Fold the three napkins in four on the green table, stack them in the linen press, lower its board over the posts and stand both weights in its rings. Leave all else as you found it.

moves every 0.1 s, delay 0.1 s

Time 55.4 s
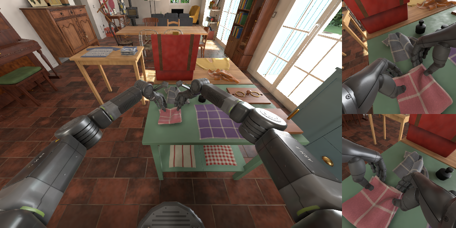C545 R513622387466591477479516596039t515521624i521575625m504575625r487573622l472577610e574571306 L493622386538591483495483402043t515482624i521425626m504424626r487426622l472423610e428577304 E500540

Ri500502500m500502500 Lt500501500
hold
hold
Lr500499500
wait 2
R500498499 L500497499
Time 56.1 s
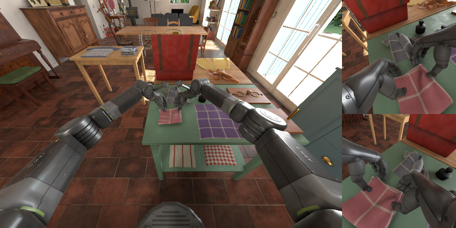C545 R513622387466591477479516596046t515517624i521577625m504577625r488577622l472579609e574571306 L493622386538591483495483401045t515483624i521423625m504423626r488423621l473420609e428577304 E500540

R500496499 L500495499
R500493500501502500500 L500493500501502500500
R500491501502503500500 L500491501502503500500
R500488501504505500500 L500487502505505500500
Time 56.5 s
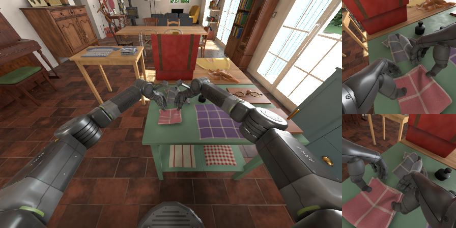C545 R513620388465591479481515597046t515517624i521577625m504577625r488577622l472579609e575570306 L493620386537591483493485401045t515483624i521423625m504423626r488423621l473420609e428576304 E500540

R500486501507506500500 L500484502508506500500
R500487497512505500500 L499487497511505501500
R499491492515503500500e526499493 L498491492514503500500e476505492
R498495487517502500500 L497496487517501500500
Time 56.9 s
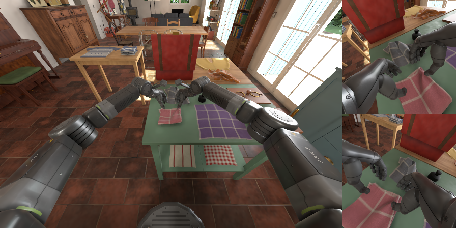C545 R513616388465593496488500599046t515517624i521577625m504577625r488577622l472579609e584569304 L492615386536593495486500401045t515483624i521423625m504423626r488423621l473420609e422576302 E500540

R497497486517500500500 L497497485518500500500
R497498485518499501500 L498498484518500499500
R497498486518500501500 L498498485518501499500
R497498486518500500500 L498499485518501500500
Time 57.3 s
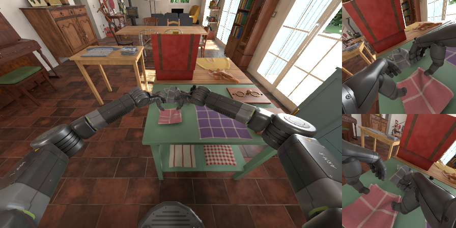C545 R512615384464592516488478597046t515517624i521577625m504577625r488577622l472579609e591572301 L492615382536592516486522403045t515483624i521423625m504423626r488423621l473420609e413581298 E500540

R497498486519500500500 L498498485518500500500
R498499487519500500500 L498499485518500499500
R498499487518500500500 L498499486519500499500
R498499488518500500500e504526484 L497499487518500500500
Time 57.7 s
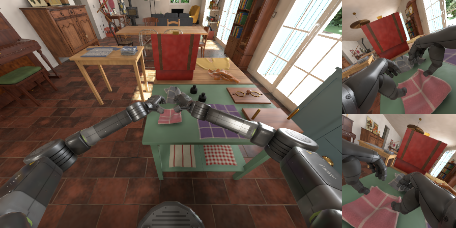C545 R510614379464583542488451586046t515517624i521577625m504577625r488577622l472579609e597585293 L491614376537583542486550414045t515483624i521423625m504423626r488423621l473420609e406593287 E500540

R498499488517500500500e502525484 L498499487517500500500
R499499491513500500500e500521487 L498499490513500500500
R499499494508500500500 L499500493508500500500
R500499497504500500500 L499499497504500500500
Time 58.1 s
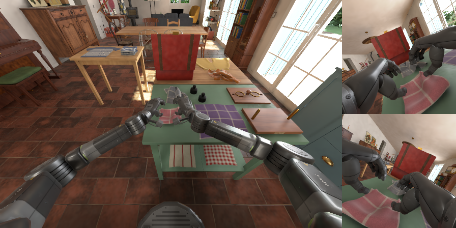C545 R510613376464574556488436576046t515517624i521577625m504577625r488577622l472579609e597592289 L490613373537574556486564424045t515483624i521423625m504423626r488423621l473420609e406601281 E500540

hold
hold
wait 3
L501498500
hold
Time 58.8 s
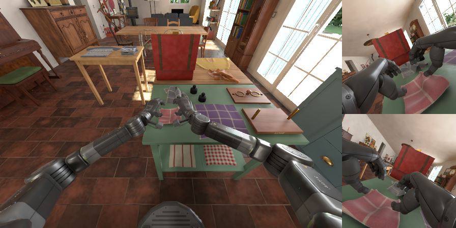C545 R510614376464573558488435575046t515517624i521577625m504577625r488577622l472579609e597594287 L490613373537573557486565426045t515483624i521423625m504423626r488423621l473420609e406602279 E500540

hold
hold
R499505499 L500506499
R499512499501499500500 L500513499
R499519499 L501519499e504508494
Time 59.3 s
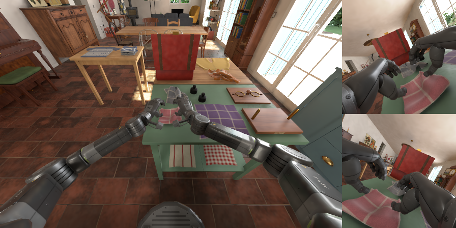C545 R510615376464573558487435575046t515517624i521577625m504577625r488577622l472579609e597595287 L490615373537573557486565426045t515483624i521423625m504423626r488423621l473420609e406603279 E500540

R500520500 L501519499e504508494
R500514499 L500515498
R500507499 L499508499
R500502499
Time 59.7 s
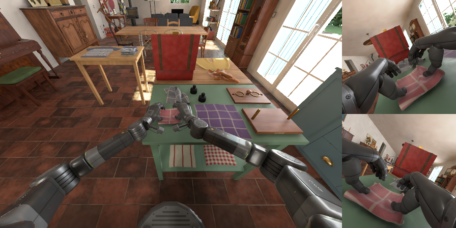C545 R509622376463573558487434574046t515517624i521577625m504577625r488577622l472579609e595599285 L490622373537573557486565426045t515482624i521423625m504423626r488423621l473420609e408606277 E500540

R500501498 L500501499
R500500494 L500500494t500502500
R500499487 L500500488t500503500
R500499476 L500500477
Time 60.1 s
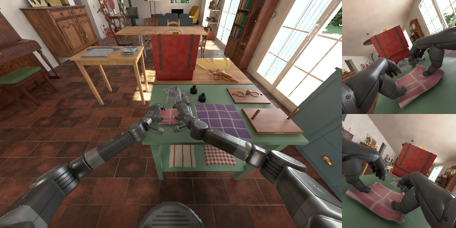C545 R510623374464573558487434574044t515519624i521577625m504577625r488577622l472579609e596600283 L490623371537573557486565426043t515480624i521423625m504423626r488423621l473420609e407607275 E500540

R499499466t500497501e512506487 L499499468t499505500
R499499461e513506485 L499499462
R499499459e511507483 L499499461t499506501
R499500459t500497500e511507482 L499500461
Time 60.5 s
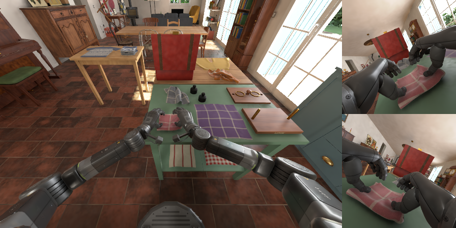C545 R509622361464573558487434574044t515518625i521577625m504577625r488577622l472579609e600602279 L489622359537573558486566426044t515481624i521423625m504423626r488423621l473420609e404609269 E500540

R499500459e510507483 L499500461
R499500460e508507483 L499501462t500506500
R499500463t500496500e507507484 L499501465
R499500472e505505488 L499501473
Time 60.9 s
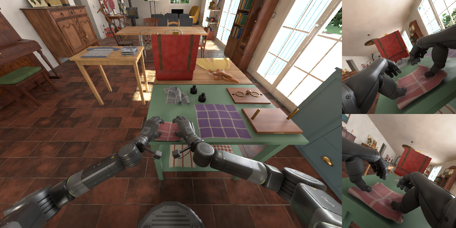C545 R509623344464573558487434574045t515518624i521577625m504577625r488577622l472579609e604605272 L489622344537573558486566426044t515482624i521423625m504423626r488423621l473420609e399612260 E500540

R500500482e503504493 L499501482
R500500492t499496500e501502496 L500500491t499506501
Re500500499 Lt499506501
R500497500 L500498500
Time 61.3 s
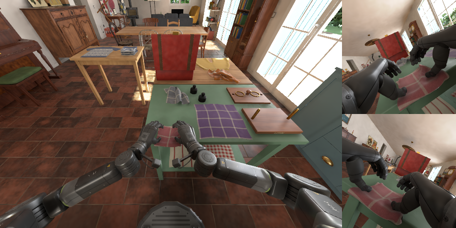C545 R509622338464573558487434574045t515517624i521577625m504577625r488577622l472579609e606607268 L489622337537573558486566426045t515483624i521423625m504423626r488423621l473420609e397613255 E500540

R500493499 L500494500
R500485499 L500486499t499506500
R500478497501500500500t500501500 L501478497501501500500
R500476493503500500500t500502500 L500477492503501500500t500497499e495494504
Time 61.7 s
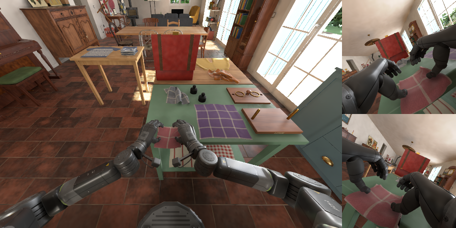C545 R509619337464573558487434574048t515514624i521577625m504577625r488577622l472579609e606606269 L489619337537573557486566426051t515488625i521423625m504423626r488423621l473420609e397612256 E500540

R500481486506500500500t500503500 L500481486506500500500t501495499e496499495
R500492477511500500500 L500491477511500499500t501495500e498509476
R501502468516500500500e503515473 L501501469516500499500e501516459
R500509465518500500500e503517468 L501509465519500500500e503517450
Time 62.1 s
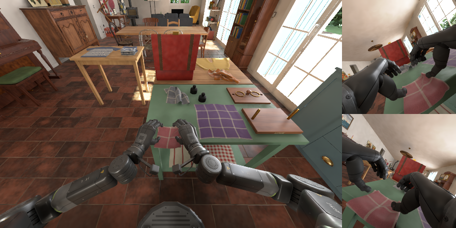C545 R509613329464564568487424564046t515516624i521577625m504577625r488577622l472579609e607608263 L488613328538564567486576436046t515484624i521423625m504423626r488422621l473420609e395613248 E500540

R500512468519500500500e501515469 L501512467519500500500e506515449
R500522476518500500500e499513473 L500521476517500500500e508512456
R500530485516500500500e496511481 L500530485516500500500e509509471
R499533494513500500500 L501534494514500500500e508506490
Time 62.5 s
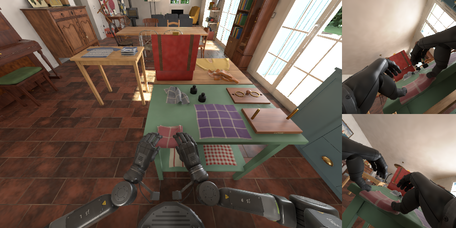C545 R509621319464544582487410542046t515517624i521577625m504577625r488577622l472579609e607614253 L488621319537545581486589457046t515483625i521423625m504423626r488422621l473420609e398619232 E500540

R499531501511500500500 L501532501511500500500
R500523508508500500500 L501524509507500500500
R500514514504500500500 L501514515504501500500
R500504516 L500504517
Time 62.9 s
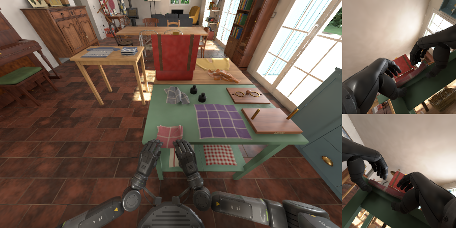C545 R509630321464534587487406532046t515517624i521577625m504577625r488577622l472579609e604617252 L489630321537535586487594468046t515483625i521423625m504423626r488422621l473420609e400620233 E500540

R500496514 L500496515501500500500
R500489508500500500500 L500489509
R500486503 L500486503
R501487500 L500487499
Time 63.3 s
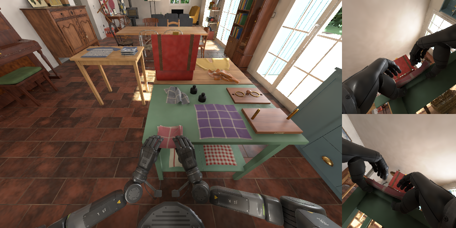C545 R509628325464534587487406531046t515517624i521577625m504577625r488577622l472579609e603616255 L489628325538534586487594469046t515483625i521423625m504423626r488422621l473420609e402621237 E500540

R501490500 L500490499
R500494500
hold
hold
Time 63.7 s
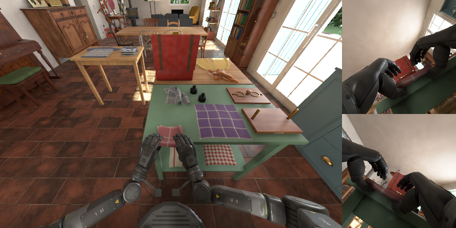C545 R509625325464534587487406531046t515517624i521577625m504577625r488577622l472579609e604616255 L489625325538534586486594469046t515483625i521423625m504423626r488422621l473420609e401620236 E500540

R500500500
hold
hold
R500500501
L500500501
R500500501
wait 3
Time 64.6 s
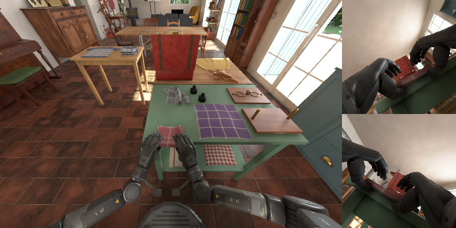C545 R509625325464534587487406531046t515517624i521577625m504577625r488577622l472579609e604616255 L489625325538534586486594469046t515483625i521423625m504423626r488422621l473420609e401620236 E500540

R500500500t500505500i500496500m500495500r500495500l500496500 L500500500t500495500i500504501m500506500r500505500l500504500
R500501500 L500501500
R500501499i500496500m500495500r500495500l500496500 L500501499t500495500i500505500m500506500r500505500l500504500
R500501499t500504500i500496500m500495500r500495500l501496500 L499501499t500495500i500507500m500506500r500505500l500504500
R501501499t500504500i500496500m500495500r500495500l501495500 L499501499i500507500m500506500r500505500l500504500
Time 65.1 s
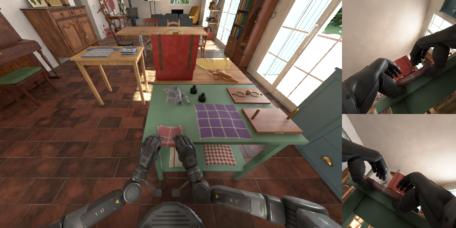C545 R509626325464534587487406531036t515521624i521573625m504572625r488572622l472575609e604616255 L489626325538534586486594469035t515478625i521428626m504429626r488428621l473425609e401620236 E500540

R501501499t500504500i500496500m500495500r500495500 L500501499t500495500i500506500m500506500r500505500l500504500
R500501499t500504500i500496500m500495500r500495500l500496500 L500501499t500495500i500507500m500506500r500505500l500504500
R500501499t500504500i500496500m500495500r500495500l500495500 Lt499495500i500507500m500506500r500505500l500505500
R500501499t500504500i500496500m500495500r500495500l500495500 L500501500t499495500i500507500m500506500r500505500l500505500
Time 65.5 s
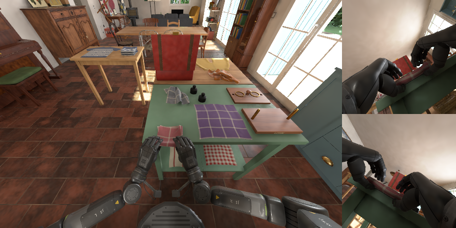C545 R509626325464534587487406531026t515526624i521568625m504566625r488566622l473570609e604616254 L489626325538534586486594469022t516473625i521436626m504437626r488434621l473430609e401620236 E500540

Rt500505500i500496500m500495500r500495500l500495500 L500501499t500495499i500507499m500506499r500505500l500505500
R500501500t500505500i500496500m500495500r500495500l500495500 L500501499t500495499i500507499m500506499r500505500l500505500
R500502499t500505500i500496500m500495500r500495500l500495500 L500501499t500495500i500506500m500506500r500505500l500505500
R500502499t500505500i500496500m500495500r500495500l500494500 L500502499i500505500m500505500r500505500l500505500
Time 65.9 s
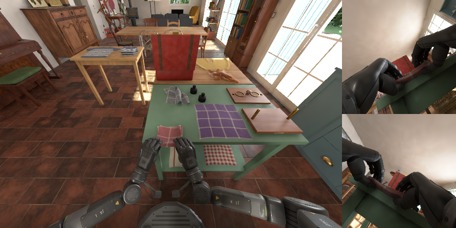C545 R509627324464534587487406531015t515531624i521563625m504559625r488559622l473563609e604616254 L489627324538534586486594469008t515467624i521445625m504444625r488440622l472436609e401620236 E500540

R501502499t500505500i500496500m500495500r500495500l500494500 L500502499t500497500i500505500m500505500r500505500l500506500
R501503499t500505500i500496500m500495500r500495500l500494500 L500502499t500495500i500506499m500506500r500505500l500506500
R500503499t500505500i500495500m500495500r500495500l500494500 L500502500t500495500m500505500r500505500l500506500
Rt500505500i500495500m500495500r500495500l500494500 L500502500t500494500m500504500r500505500l500506500
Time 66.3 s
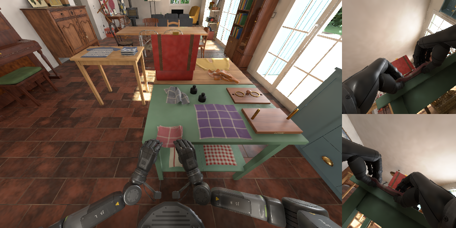C545 R509628324464534587487406531003t515537625i521557625m504553626r488553622l472555610e604616254 L489628324538534586486594469001t515465625i522450626m504450626r488447622l472444610e401620236 E500540

R500499501t500506500i500495500m500495500r500495500l500494500 L500500501499500500500t500494498m500503498r500506500l500507500
R501496503498500500500t500507499i500494500m500494499r500496500 L500496502497500500500t501486496i499508497m501506497
R501492504496500500500t500509499i500494500 L500492504496500500500t502479493i498511495m501508496
R500486507493500500500t500504498i500492498m500497498 L499487507493499500500t502477492i498513495m501508496
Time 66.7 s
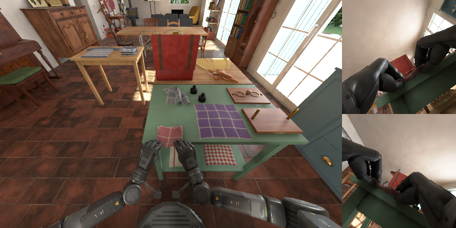C545 R509627324464536586487407534000t515537626i521554627m504551627r488548622l472549610e604616254 L489627324538536585486593466000t515464625i522450626m504450626r488453622l472451610e401620235 E500540

R500483508492500500500t500509497i500494498m500495498 L500484509491499500500
R500483508492500500500t501517495i500492497m501493497e505493508 L500484508492500500500m501508496
R500488505494500500500t502525492i499491496m501491496 L500488505495500500500
R500493503t502527491i499490496 L500493503497500500500
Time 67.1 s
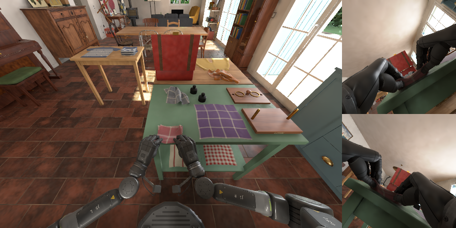C545 R509621327464545582487411544000t515536626i521550626m504551627r488547622l472549610e606614256 L488621327537545581487589456000t515464625i522450626m504450627r488453622l472451610e401620235 E500540

hold
hold
hold
R501495505497500500500 L500495504498500500500
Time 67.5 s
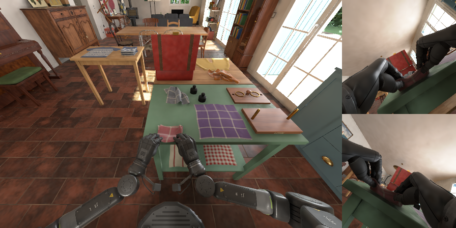C545 R509621327464546581487411544000t515536626i522550626m504551627r488547622l472549610e606613257 L489621327537546580487588455000t515464625i522450626m504450627r488453622l472451610e401620235 E500540

R500490510494500500500 L500489509494500500500
R500482517489500500500 L500480517490500500500e493491529
R500476523485500500500 L500475524486500500500e489483545
R500470527483500500500 L501471528483500501500
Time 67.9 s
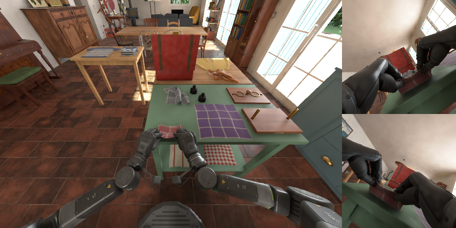C545 R509616332464554576487417554000t515536626i522550626m504551627r488547622l472549610e606612260 L489616332537554576487584447000t515464625i522450626m504450627r488453622l472451609e400619241 E500540

R500467530482500500500 L501468529481501501500
R501465530482500500500e499466542 L502465529482501500500
R502460532483499500500e500459542 L504460531483500500500
R505458532485500500500e500458537 L506458532485500500500
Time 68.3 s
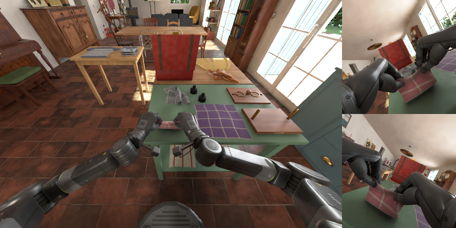C545 R509603344464571560487432572000t515536626i522550626m504551627r488547622l472549610e606601274 L489603344537571560486568428000t515464625i522450626m504450627r488453622l472451609e397608264 E500540

R507456532486500501500e499458532 L508456533487501500500
R513456531488500500500e502458524 L513455532489501500500
R518458529491500500500e506461515 L519457529491500500500
R527461528494500500500 L527459527494500500500
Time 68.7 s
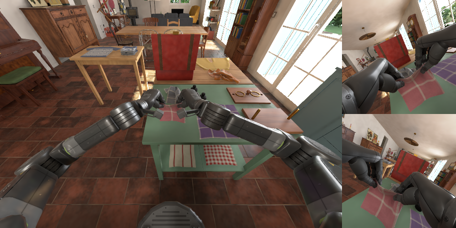C545 R513586357464581546487447584000t515536626i522550626m504551627r488547622l472549610e606584287 L494586357537581546485554417000t515464625i522450626m504451627r488453622l472451609e403593285 E500540

R532464526496500501500 L533463525497500500500
R538469524 L538469523498500500500
R541475520499500500500 L541475520
R547484516499500500500 L547484516e544481521
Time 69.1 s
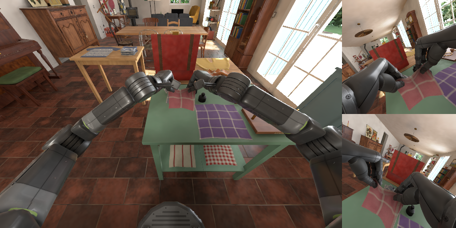C545 R527572368463583542487451586000t515536626i522550626m504551627r488547622l472549610e611571288 L507572367537584541485549414000t515464625i522450626m504451627r488453622l472451609e418583299 E500540

R551492512 L551491512500499499500e544480517
R553497510 L553496510e546484513
R554498509499500500500 L554498509500500500500
R552499509 L552500508500500500500
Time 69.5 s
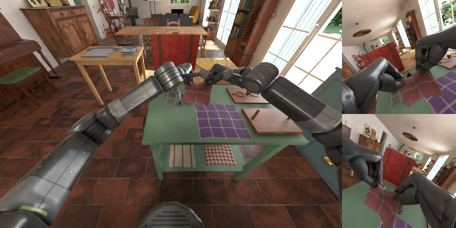C545 R548569373463583541487452587000t515536626i522550626m504551627r488547622l472549610e620566279 L529569373537584540486548413000t515464625i522450625m504451627r488453622l472451609e437575307 E500540

R548498508 L548499507e544484503
R537499506 L537499505500500499500e531479503
R524499503 L523498503e518480502
R510499501 L510499502e509488501
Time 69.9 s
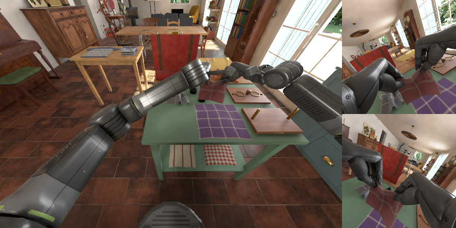C545 R566569376463584540487453587000t515536626i522550626m504551627r488547622l472549610e626564272 L547569376537584540485547413000t515464625i522450625m504451627r488453622l472451609e454568309 E500540

R502498500
hold
hold
hold
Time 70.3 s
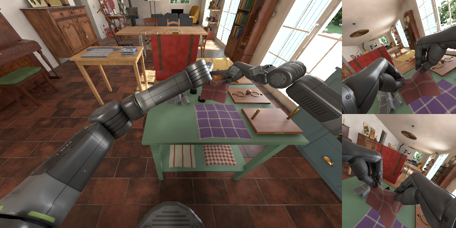C545 R568569377463584540487453587000t515536626i522550626m504551627r488547622l472549610e627563271 L549569377537584540486548413000t515464625i522450625m504451627r488453622l472451609e456565309 E500540

hold
R499498498 L498499498
R498498497 L498498497
hold
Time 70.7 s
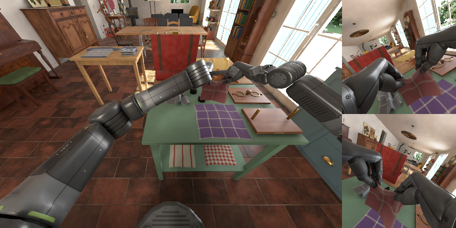C545 R568569377463584540487453587000t515536626i522550626m504551627r488547622l472549610e627563271 L549569376537584540486548413000t515464625i522450625m504451627r488453622l472451609e456565309 E500540

hold
hold
hold
B500496500
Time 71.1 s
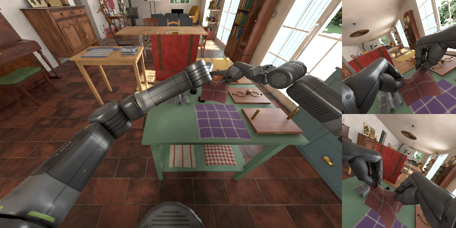C545 R568569376463584540487453587000t515536626i522550626m504551627r488547622l472549610e627563271 L549569376537584540486548413000t515464625i522450625m504451627r488453622l472451610e456566309 E500540

B500489500
L500499499 B499480500
R503499499 B499471499
B499463499
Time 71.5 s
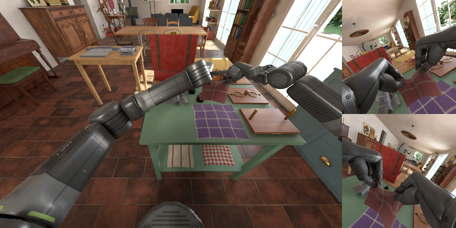C545 R569569376464584540487453587000t515536626i522550626m504551627r488547622l472549610e627563271 L549569376537584540486548413000t515464625i522450625m504451627r488453622l472451609e456565309 E500540

B499457499
B498452499
B498448499
B499444499
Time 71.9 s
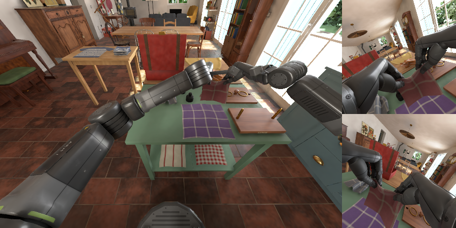C545 R569569376463584540487453587000t515536626i522550626m504551627r488547622l472549610e624563271 L549569376537584540486548413000t515464625i522450625m504451627r488453622l472451609e454565309 E500540

B499441499
B498438499
B498439499
B498440499
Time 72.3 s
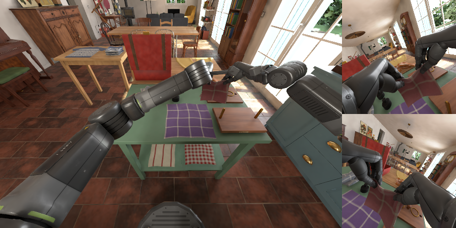C545 R569569376463584540487453587000t515536626i522550626m504551627r488547622l472549610e623563271 L549569376537584540485547413000t515464625i522450625m504451627r488453622l472451609e453565309 E500540

B498441499
B499444499
B499450499
B499455499
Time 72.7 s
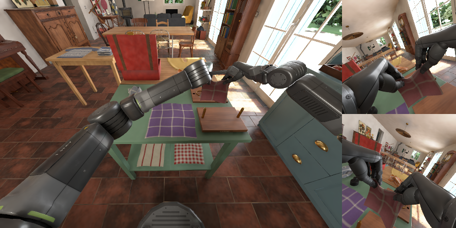C545 R568569377463584540487452587000t515536626i522550626m504551627r488547622l472549610e623563271 L548569376537584540486548413000t515464625i522450625m504451627r488453622l472451609e452566309 E500540

B499462500
B499468500
B499476499
B499483499
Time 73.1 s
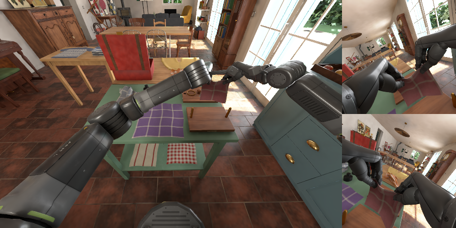C545 R568569376463584540487453587000t515536626i522551626m504551627r488547622l472549610e626563271 L548569376537584540486548413000t515464625i522450625m504451627r488453622l472451609e454566309 E500540

B500492500
hold
hold
hold
